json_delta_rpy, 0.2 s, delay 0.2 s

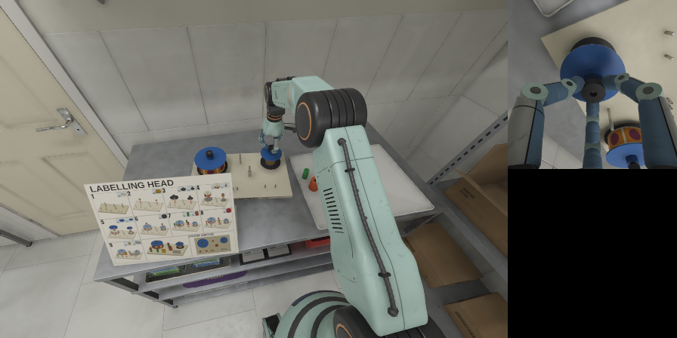R 646 -15 970, 0 0 -100, -52 86 0, 25, tips 0 -19 145, 19 11 146, -17 10 146. Base. Head -12 50. Camera 44 194 1564, 63 -14 -76, -21 -98 0

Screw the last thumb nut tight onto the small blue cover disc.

{"arm": {"position": {"x": -0.6, "y": -0.5, "z": -0.9}, "rotation": {"roll": 0.0, "pitch": 0.0, "yaw": -23.2}, "grip": 0.07}}
